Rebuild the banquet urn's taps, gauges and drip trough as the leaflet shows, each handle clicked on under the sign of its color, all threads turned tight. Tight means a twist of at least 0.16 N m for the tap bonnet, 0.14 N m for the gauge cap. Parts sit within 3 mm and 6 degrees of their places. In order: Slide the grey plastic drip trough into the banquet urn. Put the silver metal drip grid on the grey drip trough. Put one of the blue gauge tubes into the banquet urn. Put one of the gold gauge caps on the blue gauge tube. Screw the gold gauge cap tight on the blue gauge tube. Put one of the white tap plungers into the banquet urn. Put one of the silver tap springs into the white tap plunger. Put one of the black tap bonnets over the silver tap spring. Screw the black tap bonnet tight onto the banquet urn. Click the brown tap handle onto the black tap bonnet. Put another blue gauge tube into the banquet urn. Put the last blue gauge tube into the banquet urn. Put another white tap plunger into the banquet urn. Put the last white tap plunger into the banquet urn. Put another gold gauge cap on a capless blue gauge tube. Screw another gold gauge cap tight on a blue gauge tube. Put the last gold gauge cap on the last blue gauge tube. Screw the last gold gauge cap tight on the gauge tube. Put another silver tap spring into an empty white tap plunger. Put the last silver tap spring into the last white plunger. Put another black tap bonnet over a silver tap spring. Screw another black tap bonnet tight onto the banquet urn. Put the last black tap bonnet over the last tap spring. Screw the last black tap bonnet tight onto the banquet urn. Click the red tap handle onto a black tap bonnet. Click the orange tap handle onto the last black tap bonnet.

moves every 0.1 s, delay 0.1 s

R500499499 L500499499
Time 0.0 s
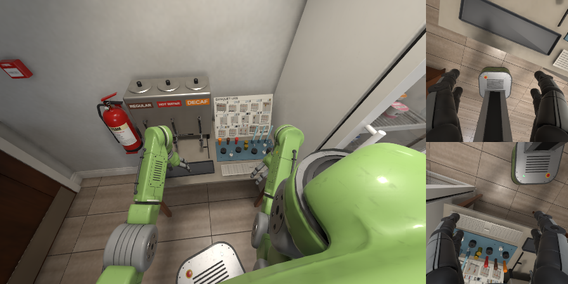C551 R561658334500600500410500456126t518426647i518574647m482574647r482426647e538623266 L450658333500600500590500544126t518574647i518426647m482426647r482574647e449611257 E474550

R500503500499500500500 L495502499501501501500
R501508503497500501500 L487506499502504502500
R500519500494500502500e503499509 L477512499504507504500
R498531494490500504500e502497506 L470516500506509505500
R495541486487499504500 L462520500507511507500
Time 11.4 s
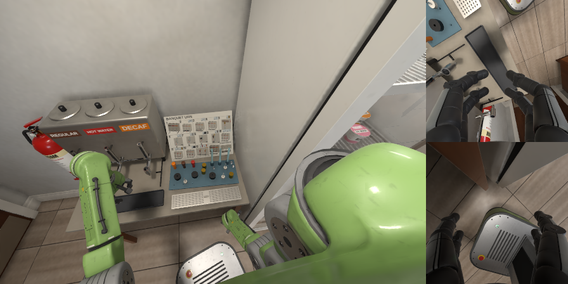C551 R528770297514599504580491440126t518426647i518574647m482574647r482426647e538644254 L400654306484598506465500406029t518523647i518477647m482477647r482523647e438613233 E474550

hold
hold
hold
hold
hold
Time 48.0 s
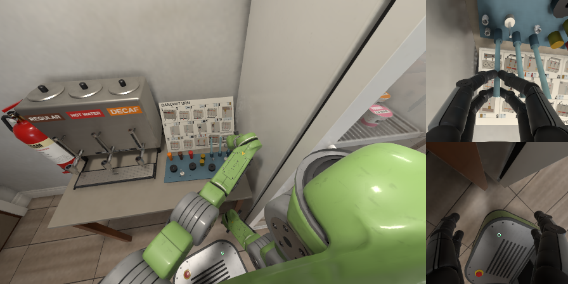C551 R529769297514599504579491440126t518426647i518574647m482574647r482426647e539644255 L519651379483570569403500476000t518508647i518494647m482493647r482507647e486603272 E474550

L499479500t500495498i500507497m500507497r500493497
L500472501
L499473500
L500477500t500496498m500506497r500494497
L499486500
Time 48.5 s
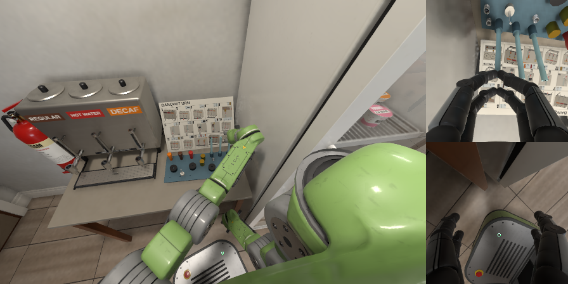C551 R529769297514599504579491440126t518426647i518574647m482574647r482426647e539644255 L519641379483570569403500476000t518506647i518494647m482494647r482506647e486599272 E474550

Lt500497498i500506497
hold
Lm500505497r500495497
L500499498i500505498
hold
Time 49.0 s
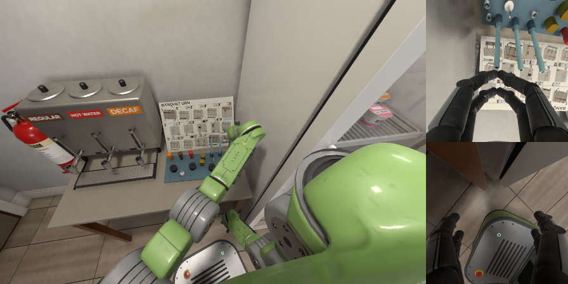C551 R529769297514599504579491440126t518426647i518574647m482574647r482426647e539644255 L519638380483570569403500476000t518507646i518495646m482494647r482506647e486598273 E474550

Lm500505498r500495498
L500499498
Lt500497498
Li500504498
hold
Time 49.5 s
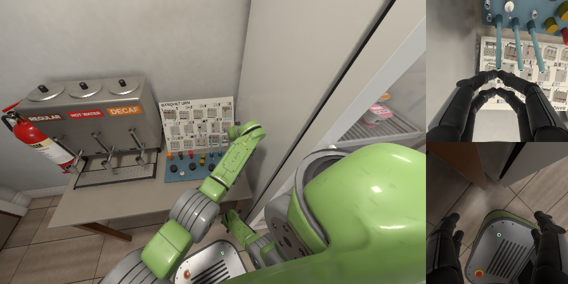C551 R529769297514599504579491440126t518426647i518574647m482574647r482426647e539644255 L519638379483570569403500476000t518507646i518495647m482494646r482506646e486598273 E474550

hold
Lm500504498r500496498
Lt500497499
L499496497
L496488494
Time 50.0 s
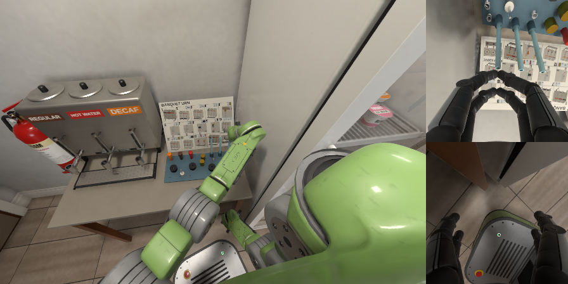C551 R529769297514599504579491440126t518426647i518574647m482574647r482426647e539644255 L519638379483570569403500476000t518507646i518495646m482494646r482506646e486598273 E474550

L493478491499500499500
L490468488
L487461485499501499500
L482455483
L475453484500500499500t500498498
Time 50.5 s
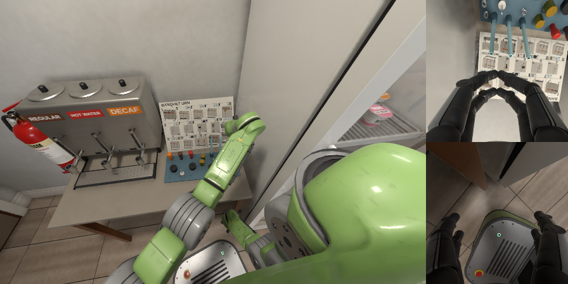C551 R529769297514599504580491440126t518426647i518574647m482574647r482426647e539644255 L515623374485571568403501477000t518507646i518495646m482494646r482506646e483598269 E474550

L468455486500500499500
L461460489t500498499
L455465491500500501500i500503498
L451470492501500501500
L449474493501501501500
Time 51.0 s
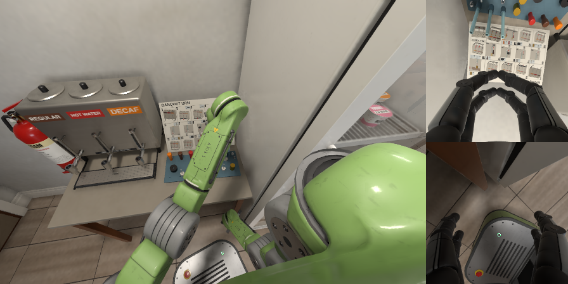C551 R529769297514599504579491440126t518426647i518574647m482574647r482426647e539644255 L497603368486571569402502478000t518508646i518495646m482494646r482506646e474596265 E474550

L447477494
L446480494501500501500m500503498
L446482493r500497498
L446484492501500501500
Re500499500 L446485492501500501500e477504498
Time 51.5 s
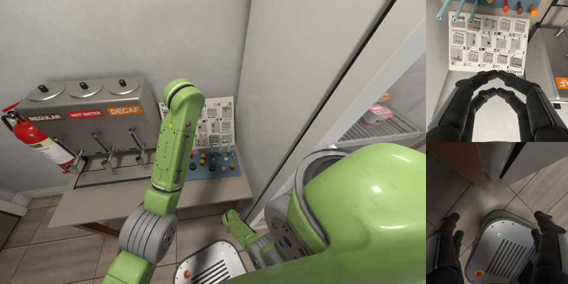C551 R529769297514599504579491440126t518426647i518574647m482574647r482426647e539644255 L467592365487569571402502480000t518508646i518495646m482493646r482506646e460596262 E474550

L445487492501500501500
L445488492501500501500
L445490492501501501500
L445490492
Re500499500 L445491492501500500500e475502502
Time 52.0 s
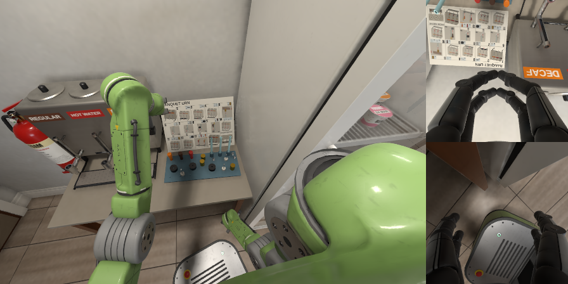C551 R529769297514599504579491440126t518426647i518574647m482574647r482426647e539644255 L441587361487568572402501481000t518508646i518495646m482493645r482506645e450597261 E474550

L445492492501500500500e475503504
L445493493
L445494493501500501500
L444493493
L445494493501501500500
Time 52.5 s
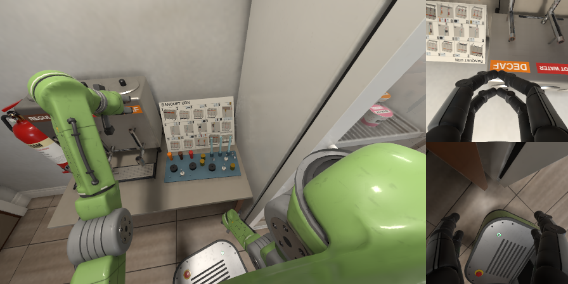C551 R529769297514599504579491440126t518426647i518574647m482574647r482426647e540644255 L412583358487567573402501482000t518508646i518495646m482493645r482506645e437597261 E474550

L444493494501501500500
L444494494
L445495495501500501500t500497499
L445496495502500501500
L445496495i500504499
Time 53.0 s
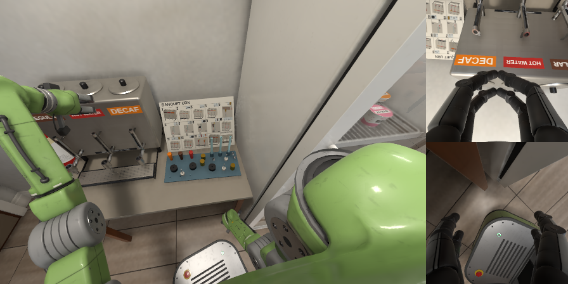C551 R529769297514599504579491440126t518426647i518574647m482574647r482426647e540644255 L383580355488566574401501483000t518507646i518494646m482493645r482506645e422592261 E474550

L445496494
L445497495501500500500
L445499496
L445499496501500501500
L446500496502500501500
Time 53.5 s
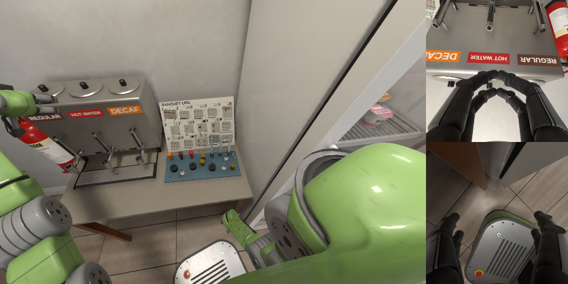C551 R529769297514599504579491440126t518426647i518574647m482574647r482426647e540644255 L354579353489565575401502484000t518507646i518494646m482493645r482506645e406585262 E474550

L448501497502500501500
L452501497t500498499
L460501497
L470501498
L480501499
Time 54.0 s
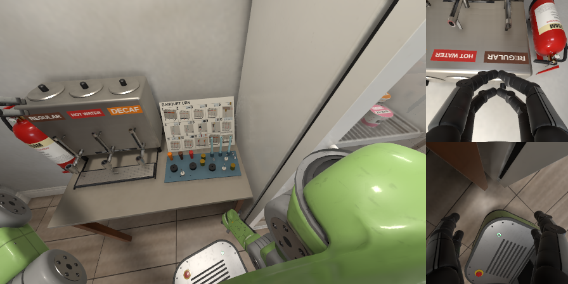C551 R530769297515599504579491440126t518426647i518574647m482574647r482426647e540644255 L329580351490564576401502485000t518508646i518495646m482493645r482506645e391575261 E474550

L489500499
L497500500
L501499500
hold
hold
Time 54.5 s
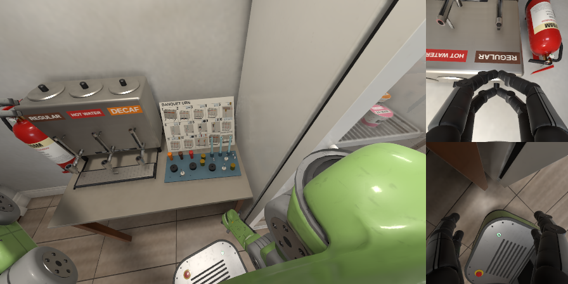C551 R529769297515599504579491440126t518426647i518574647m482574647r482426647e540644255 L324581351489564576401501485000t518508646i518495646m482493645r482506645e388572262 E474550

hold
hold
L502499501
L503499501
hold
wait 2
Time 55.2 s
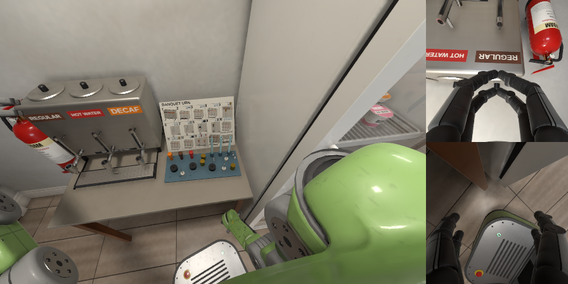C551 R529769297515599504579491440126t518426647i518574647m482574647r482426647e540644255 L325581352489564576401501485000t518508646i518495646m482493645r482506645e388572262 E474550

L510501500i500503499m500503499r500497499
L521504501t500503500i500497500m500497500r500503500
L532508502t500512500i500487500m500487501r500513501
L539510503t500516500i500482500m500482501r500518501
L547512504
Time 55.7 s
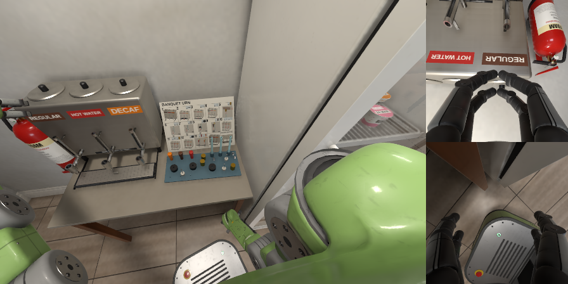C551 R530769297515599504579491440126t518426647i518574647m482574647r482426647e540644255 L334583352488564576401501484010t518515646i518488646m482487646r482513646e395581261 E474550

L552513504499500500500t500506500m500492500r500508500
L554514504t500501500
L555515504499500499500i500499500m500501500
L554515504499500499500m500501500r500499500
L555515505t500499500i500501500
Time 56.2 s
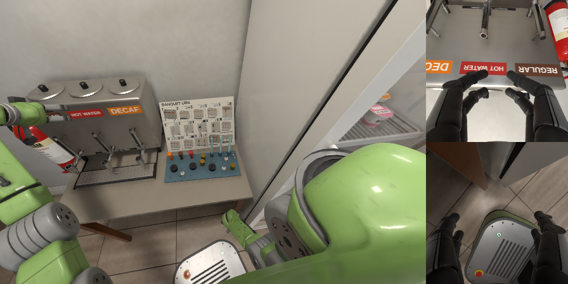C551 R529769297515599504579491440126t518426647i518574647m482574647r482426647e540644255 L357590355488564576401500483031t518524646i518477646m482476646r482524646e408593260 E474550

L554515505499500499500
L554516504498499499500
L554515504m500501500r500499500
L555515504t500499500i500501500
L554515504499500500500
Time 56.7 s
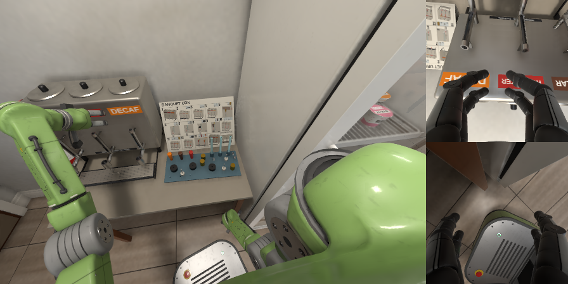C551 R529769297514599504579491440126t518426647i518574647m482574647r482426647e540644255 L388599358487566574402501482029t518523646i518477646m482477646r482523646e427605257 E474550

L554515504
L553515504
L553515504499500499500
L554515504
L554515504499500499500
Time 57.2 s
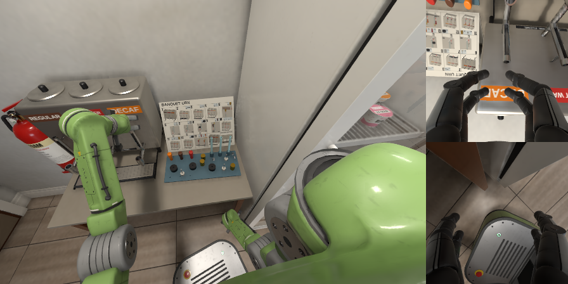C551 R529769297514599504579491440126t518426647i518574647m482574647r482426647e539644255 L412606360486567573402501481028t518522646i518478646m482478646r482522646e438610254 E474550

L553515504499499500500
L553515504
L553515503499500499500
L553515503499500499500
L553515504
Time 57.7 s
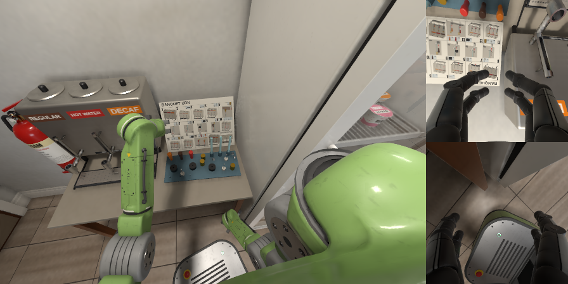C551 R529769297514599504579491440126t518426647i518574647m482574647r482426647e539644255 L440614363485568572402501480027t518522646i518478646m482478646r482522646e448613253 E474550

L553515504499500499500
L553514503
L553515503499500499500
L553515504
L552515504499500499500
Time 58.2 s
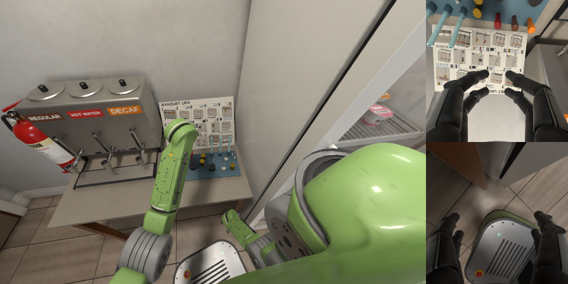C551 R529769297514599504579491440126t518426647i518574647m482574647r482426647e539644255 L468623366486569571402501479027t518522646i518478646m482478646r482522646e458613255 E474550

L552515504
L552515504499500500500
L553516505
L552516506
L549516507500500500500
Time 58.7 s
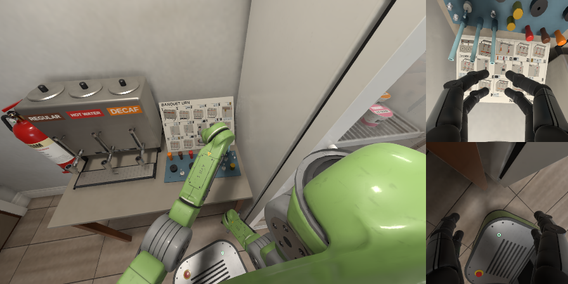C551 R529769297514599504579491440126t518426647i518574647m482574647r482426647e539644255 L496631369485571569402501478027t518522646i518478646m482478646r482522646e471610261 E474550

L545516508500499500500
L537515510
L528513510
L518509508501500500500
L511506505
